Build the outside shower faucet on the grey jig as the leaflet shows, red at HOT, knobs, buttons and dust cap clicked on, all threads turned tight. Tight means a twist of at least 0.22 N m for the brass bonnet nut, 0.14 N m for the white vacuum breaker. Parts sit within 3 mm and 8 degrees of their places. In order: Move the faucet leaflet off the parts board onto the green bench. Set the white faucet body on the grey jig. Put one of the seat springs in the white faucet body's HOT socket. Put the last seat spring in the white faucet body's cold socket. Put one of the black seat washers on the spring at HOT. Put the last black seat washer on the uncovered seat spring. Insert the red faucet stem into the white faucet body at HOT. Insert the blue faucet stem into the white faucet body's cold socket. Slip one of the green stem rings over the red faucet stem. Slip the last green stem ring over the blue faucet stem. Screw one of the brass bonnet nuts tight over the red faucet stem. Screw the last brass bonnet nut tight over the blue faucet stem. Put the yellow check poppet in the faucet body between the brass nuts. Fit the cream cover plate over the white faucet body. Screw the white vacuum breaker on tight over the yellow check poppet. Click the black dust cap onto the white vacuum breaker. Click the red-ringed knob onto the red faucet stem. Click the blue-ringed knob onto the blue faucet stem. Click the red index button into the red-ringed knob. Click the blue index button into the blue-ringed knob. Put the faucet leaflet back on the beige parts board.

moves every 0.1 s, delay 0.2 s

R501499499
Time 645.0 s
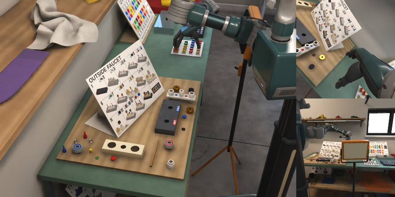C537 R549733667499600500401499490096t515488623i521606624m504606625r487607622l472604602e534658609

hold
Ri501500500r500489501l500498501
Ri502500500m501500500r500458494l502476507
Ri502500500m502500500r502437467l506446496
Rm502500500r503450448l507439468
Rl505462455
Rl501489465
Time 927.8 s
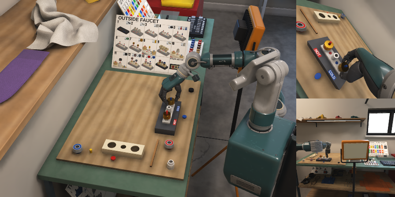C537 R525765597500600500407500464034t514519624i525568626m506568626r490543556l478542551e625708591

R500498497500442500500t501503500i499501500m500501500r500499506l500499504
R500498497499441499500
R501498497499441499500r500501503l500500502
R501498497500441499500t500501500r500500502
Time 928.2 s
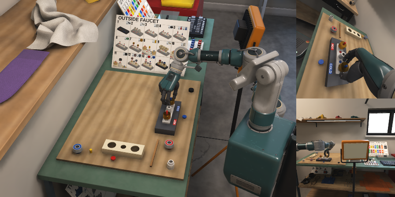C537 R525764596499600500466500406039t515520624i524573625m506574625r490541563l478540556e606710593

R502498498500441499500r500500502e449497491
R502499498500441498500m501502500l501500501
R502499498501441498500m501501500r500499501e460483488
R502499498501441499500l500500501e468471487
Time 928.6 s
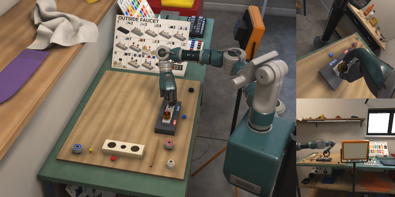C537 R525764596499600499535500406038t515520624i524573625m506573625r490541565l478540558e587709590

R502497500501441499500t500502500e476466487
R502497501500441499500l500499501
R502498501500441499500
R502500501500441499500e506486499
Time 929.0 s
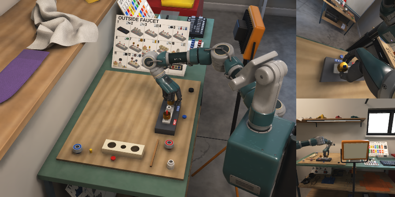C537 R526764596500600500592500462038t515520624i524573625m507573625r490540566l478540559e578698586

R501499500501441500500
R501499500500441500500
R501499500500442500500
R500499500500442499500
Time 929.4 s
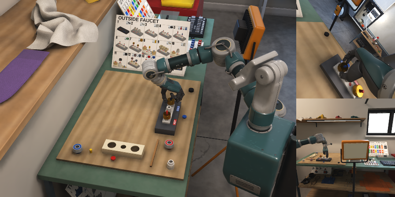C537 R526764596500600500591500542037t515521624i524573625m507573625r490540566l478539560e583692586

R499499499500442499500
R500499499499441500500t499501500
R500500499499441500500e557517510
R500500499499442500500
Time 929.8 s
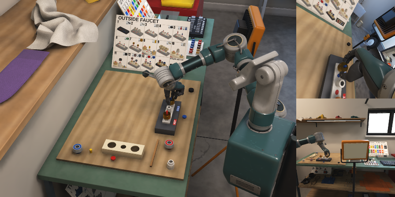C537 R526764597501600500532499595037t515521624i524573625m507573625r490540566l478539560e598691589

R499500499500448500500t500499500
R499499499500456501500t500501500i500499500m500499500
R499499498500470501500t500505500i500495500m500495500
R500499499500484501500i500495500
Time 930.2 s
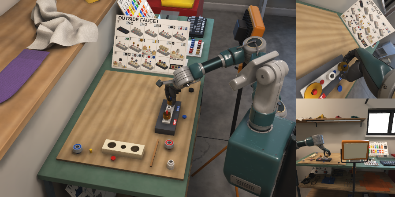C537 R526764597501600501451500587037t515521625i524573625m507573625r490540566l478539560e618698591

Rt500505500i500495500m500495500
Rt501500500i500499500m500495500
R500500499499500500500t501506498i499497499m500498499
Rt501513497i499494498m499496498r500501498l501501498
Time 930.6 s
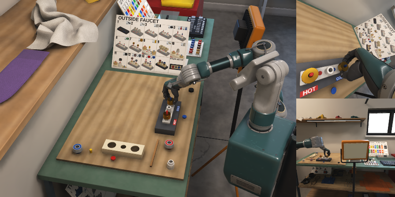C537 R526764597500600501439499579030t515523625i524569626m507568626r490540566l478539560e622700591

Rt501515497r500500497
R500499498500502500500r500500497l501501497
R500499499501510500500i499494499m500496499r500500497
R500499499501521500500t501513497r500500497l500500498
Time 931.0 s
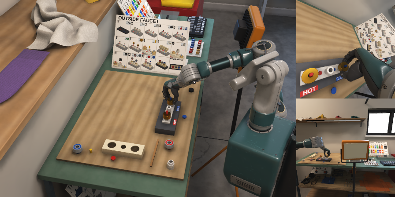C537 R526764597500600500439500579028t515525624i524568625m506568625r490540564l479540558e622700591

R500499499501537501500m500495499r500500497l500500498e466488501
R500499499501550501500t502515496i499492498m500494498r500500497l500500498
R500498499501558500500t502517496i499491498m500493498r500501497l500501498
R501498499501559500500t502518495m500493497l500501498
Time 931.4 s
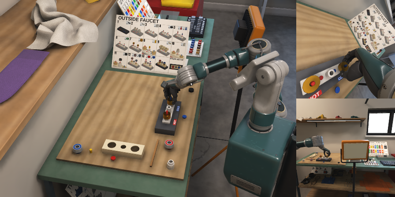C537 R526764597499600500471500596028t514525624i524569625m506568625r490540560l479540555e610696591

R501498499501559500500r500501498l500501498e450497493
R501498499501559500500t503518495r500501498l500501498
R501498499501559500500e460501491
R501498499500559500500e465499490
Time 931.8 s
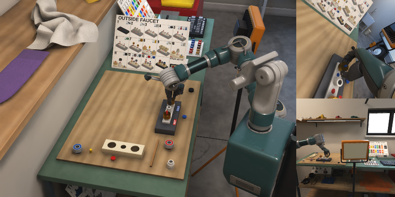C537 R526764597499600500550500587028t513525624i524568625m506568625r490541557l478541552e590695589

R501498499500559500500r499502499
R501498499501559500500
R501499499501559500500
R501499499501559500500t505517496
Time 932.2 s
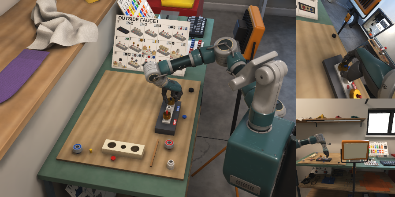C537 R525764596500600500597500524027t513525624i524568625m506568625r490542556l478542551e579697586

R501499499500559501500
R501499499500559501500
R502499499501559501500
R501500499501559501500
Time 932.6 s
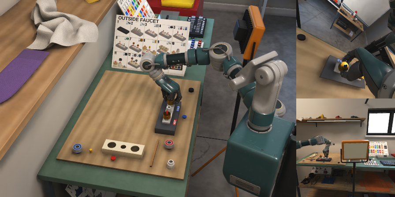C537 R525764597500600501584500446028t514525624i524568625m506568625r490543556l478542551e579702587

R501500499501559501500
R501500499500559501500
R501500498500559502500e552499508
R501500498501559502500
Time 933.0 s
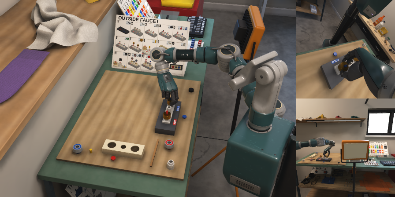C537 R525764597501600501519501402028t515525624i524568625m506567625r490543556l478542551e593704591

R501500498501559501500
R501501498501559501500
R501501498501556502500
R501500498501553502500
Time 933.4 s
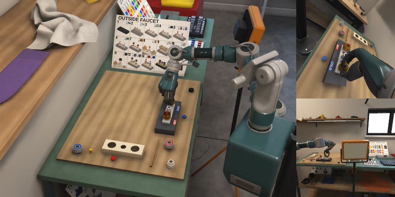C537 R525764597501600501442501419028t514525624i524568625m506567624r490543556l478542551e615704592

R501500498500546502500
R500500498500538501500t503515496i498493498m500495499e522497495
R500500498501524501500t501506499i499497500m500498500
R500500498501512501500t500499500i500501500m500500499
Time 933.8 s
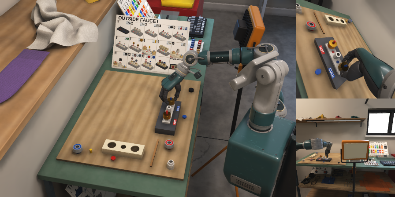C537 R525764597500600500403500474027t514525624i524568625m506567624r490543556l478542551e628703590

R500500498500500500500m500501500
R500500498500491500500t501499500i500502500m500502500
R500500498500476500500t501498500i500502500m500502500
R501500499500463500500t501497500i500503500m500503500
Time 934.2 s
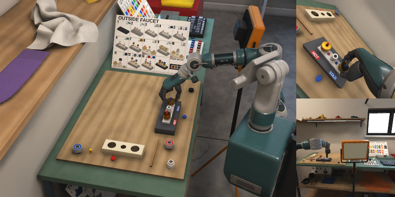C537 R525764597500600500401500486031t513523625i524569626m506569625r490543556l478542551e629703590

R501500499499453499500
R500499499499447500500i500502500r500499502l500499501
R499498498499443500500r501497503l501498505
R500498498499442500500t500501500r500499505l500499503
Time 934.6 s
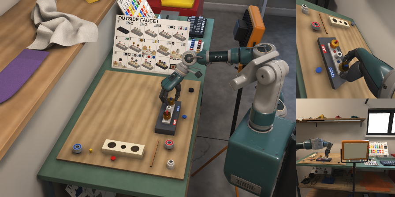C537 R525765597501600500421501439037t514520625i524572626m506572625r490543556l478542551e618704592

R501498498500441499500r500499503l501498503
R501498498500441499500r500501504l501498503
R501498498500441499500m500501501r500501504
R501499499500441499500r500501503l500500502e452497489
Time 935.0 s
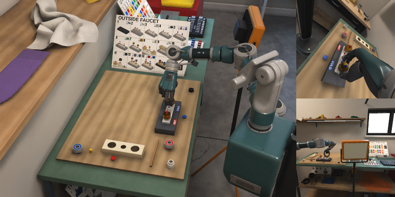C537 R525764597499600500490500401037t515521625i524573626m506572625r490541561l478539555e596705592

R501499499500441499500r500500502l500500501
R502498499501441498500l500500501e467491489
R502498499501441498500r500499501l501500501e476483489
R502498500501441499500r500499501e484479491
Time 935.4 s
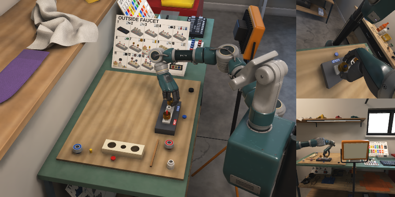C537 R525765596499600499565500424037t515521625i524573626m506573626r490542564l478538558e581703588

R502498500500441499500l500501501
R502499500500441499500r500499501e504485498
R501499500500441499500
R501499500500442500500
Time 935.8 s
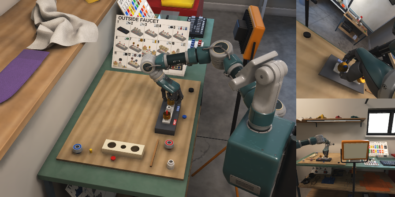C537 R526764596500600500600500496038t515520625i524573626m506573626r490541565l479539559e579695585

R500499500500442500500
R500499500500442500500t501501500
R500500499500442499500
R500500499500442499500
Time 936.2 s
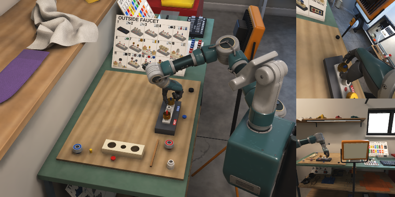C537 R526764597500600500564500577038t515520625i524573626m506573626r490540566l478539560e588691588

R500500499499442500500
R500500499499441500500e559521508
R500500499499445500500
R500500500500453500500t499500500
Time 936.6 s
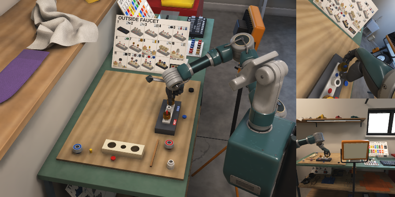C537 R526764597501600500498500600037t516521625i524573626m506573626r490540566l478539560e608694591

R499499499500465501500t499505500i500495500m500495500
R499499499500480501500t499506500i500494500m500494500
R500499499499492501500t500506500i500494500m500494500
Rt500500499i500499500m500494500
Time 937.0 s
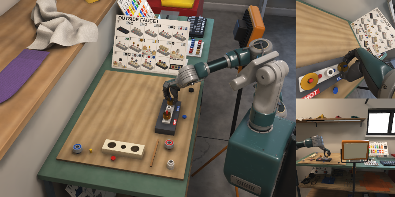C537 R526765597501600501442500581033t515522625i524570626m506571626r490540566l478539560e622700591

Rt500503499i499498499m500499499
Rt500510498i499495499m500497499r500500499
Rt501517496i499492498m500495497r500500497l501500497
Rt501522495i499490498m500492497
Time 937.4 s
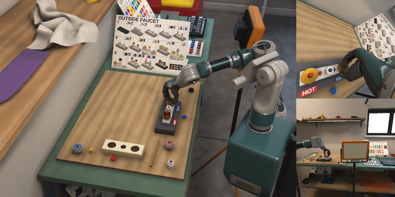C537 R526764597500600500439500579030t515523625i524568625m506567625r490540566l478539560e622700591

R500499499501507500500t501520495r500500497
R500499499501517500500r500500497l501500497
R500499499501533500500
R501499499500547500500t503519495r500500497
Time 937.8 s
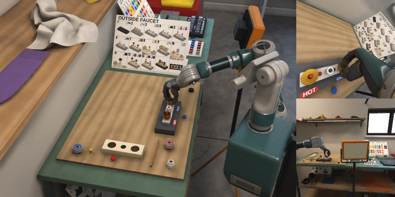C537 R526765597500600501447500585027t514525625i524568626m506566625r490540562l479539556e620699591

R501499499501556500500r500500497l500500498
R501498499501559500500e445491496
R501498499501559500500
R502498499501559500500r500501498l500501498
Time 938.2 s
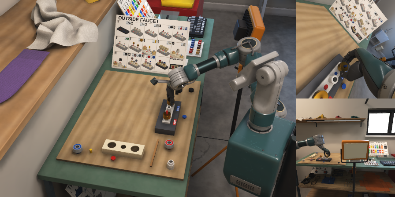C537 R526765597500600500515500599027t514524625i524568626m506566625r490540559l479539553e601696591

R502498499501559500500e458499491
R501498499501559500500e463498490
R501498498501559500500t504520495r499501499l500501499e468495489
R501498498501559500500
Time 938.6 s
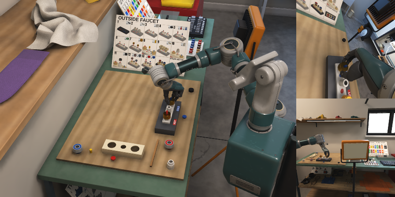C537 R526765597499600500582500557027t514524625i524567626m506566625r491540557l479540551e585695588

R501498498501559500500e482507495
R501499499500559500500t505520495r500502500l500501500
R501499499500559500500
R501499499500559501500
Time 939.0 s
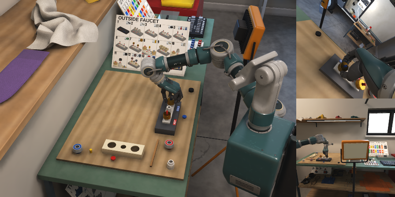C537 R525765596500600501598500480027t514524625i524567626m506566625r490542556l478541551e577697585

R501500499501559501500
R501500499501559501500e524506509
R501500498501559501500
R501500499500559501500
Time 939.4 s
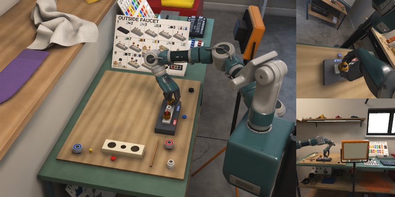C537 R525765596500600501553501415027t515524625i524567626m506566625r490543556l478542551e583701588

R501500499500559501500
R501500499500559501500
R500501498501560501500
R500501498501560501500
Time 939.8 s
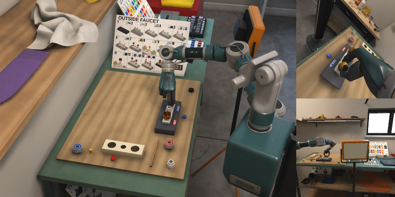C537 R525765597501600501475501403027t515524625i524567626m506566625r490543556l478542551e602702592

R501501498501557501500
R501501499501554502500
R501501498501548502500
R501500498501540501500
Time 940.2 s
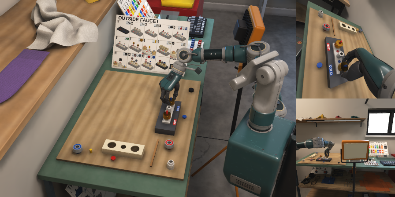C537 R525765597501600501414501449027t515524625i524567626m506566625r490543556l478542551e622702591

R500500498500528501500t502510498i499495499m500496499
R500501498500516501500t500499500i500499500m500499500e507505499
R500500497500504500500t500499500i500501500m500501500
R500500498500494500500t501499500i500502500m500502500
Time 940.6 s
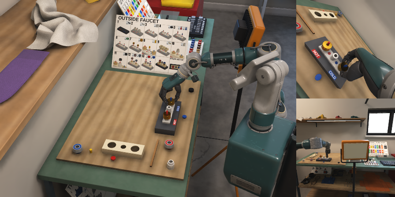C537 R525764597500600500401500488029t514523625i524568626m506566625r490543556l478542551e629702590

R500500498500481500500t501499500i500503500m500502500e494507502
R501500498500467500500t501498500i500503500m500503500
R501500498500456500500t500497500i500504500m500504500r500499502l501498502
R500499498499448500500t500499500m500504500r500497504l500499502
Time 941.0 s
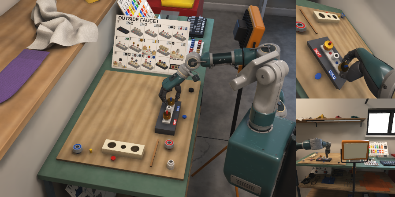C537 R525765597500600500406501466034t515521625i525571626m506569625r490543556l478542551e626705591

R500499498499444500500i499501500m500502500r500498506l501498506
R500498498499442500500r500499504l500500504
R500498498500441499500t500501500l500499502
R501498498500441499500r500500502l500500502
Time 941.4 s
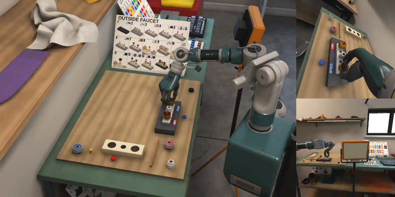C537 R525765597499600500464500407038t515520625i524573626m506573625r490540562l478540556e609706593

R501499498500441499500r500500502
R502500498500441499500r500500502
R502500498500441498500m500502501r500500502l500500501e457494488
R502498499501441498500m500501500r500500502l500500501e464487488
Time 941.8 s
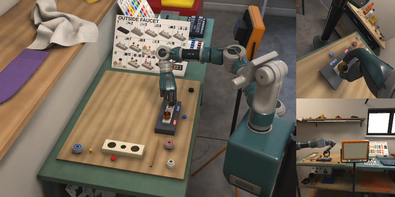C537 R525765596498600500534500406037t515520625i524573626m506572625r490540564l478540558e589706590

R502497500501441499500e474482489
R502498500501441499500e483482491
R502499501501441499500l501499501
R501499500501441499500
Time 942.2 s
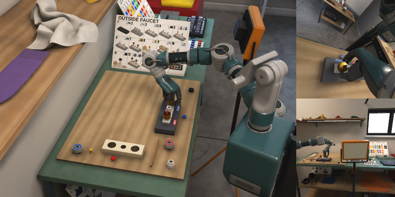C537 R526765596499600499592501460038t515520625i524573626m506573625r490540566l478540559e578700586

R501499501500441499500e508486500
R501499501500441499500
R501499500500442499500
R501499499500442500500
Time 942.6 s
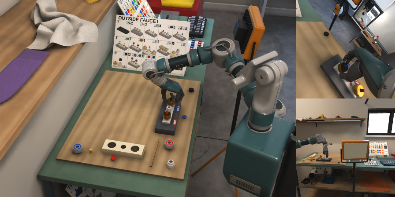C537 R526765597500600500592500540038t515520625i524573626m506573625r490540566l479539560e581694586

R500499499500442500500t500501499e536492507
R500499499500441500500
R499500499499441500500e550509509
R499500499499442500500
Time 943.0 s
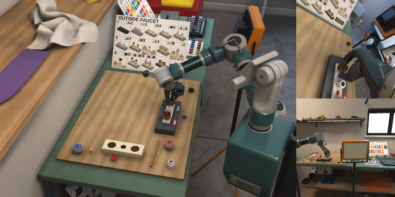C537 R526765597500600501533500594038t515520624i524573626m506573625r490540566l479539560e595691589

R500501500499444500500
R500500499500450500500e552524502
R499499499500460500500t500502500i500496499m500497500
R499500499500476501500t500499500i500493499m500495500
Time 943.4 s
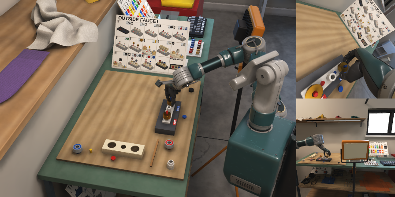C537 R526765597501600500458500591037t515521624i524573626m506573625r490540566l479539560e616698591

R499499499500489501500i500494500m500495500
Ri500496500m500495500
Ri500501500m500495500
Rm500495500
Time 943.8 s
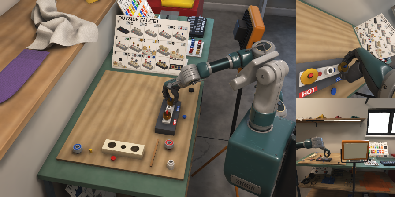C537 R525765597500600501438499579033t515520624i524567626m506567625r490540566l479539560e622701591

Ri500499500m500499500
Rt500506499i500496499m500498498r500500499l500500499
R501500499500505500500t501511499i499493499m500496498r500500497l500500497
R501499499500514500500t501512499m500494498l501500497
R501499499500528500500t501513498i499492499m500493498r500500497
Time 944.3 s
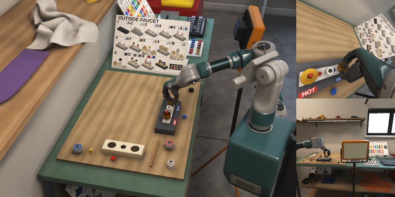C537 R525765598500600501440499580029t515522624i524567625m506565625r490540565l479539559e622701591

R501499499500543500500t502516496i499491497m500492497r500500497l501501497
R501499498501554500500t502518496i499491497r500500497e448489500
R501499498501558500500t502520494i498490496m499491496r500500497l500500498
R501499498501558500500t503523494i498489497m499489496r500500497l500500498
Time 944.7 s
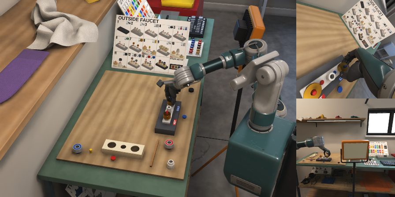C537 R526765597500600500489500599028t514522624i524566625m507565625r490540561l479540555e608698592

R501498498501558500500t504525492i498487496m499488495l500500498e452499493
R501498498501559500500t504525493r500501497l500501498e455494490
R501499498501559500500m500489495e460494489
R501498498501559500500l500501499e466495489
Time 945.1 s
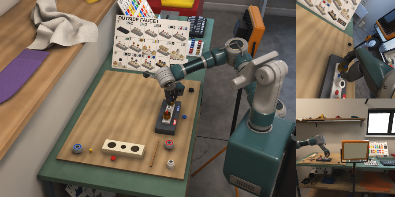C537 R526765597499600500565500576027t514523624i524566625m506564625r490540558l479540552e589696589

R501498498501558500500r499501499l500501499
R500498499501558500500
R500499499500559501500e489514499
R500499499500559501500r500502499l500501500
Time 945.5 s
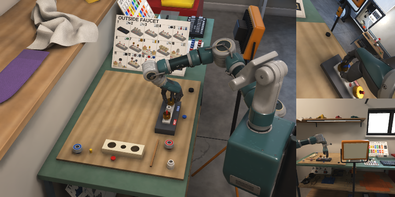C537 R526765596500600501600500506027t514523624i524565625m506564625r490541557l478541551e579697586

R501499499501559501500
R501499499501559501500
R501500499501559501500e521505508
R500500499500559501500
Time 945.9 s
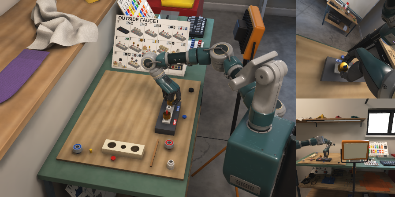C537 R525765596500600501573500432027t514523624i524566625m506564625r490543556l478542551e580702587

R500500499501559501500t506525492
R500500500501559502500
R501500500501559502500
R501501500501559502500
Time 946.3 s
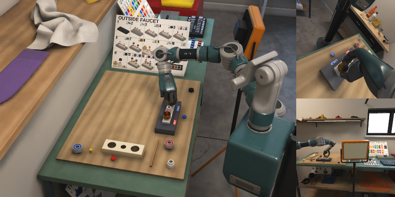C537 R525765596501600501501501400027t514523624i524565625m507564625r490543556l478542551e595702591

R501501500501559501500
R501501500501558501500
R501501499501555501500
R501501499501550502500
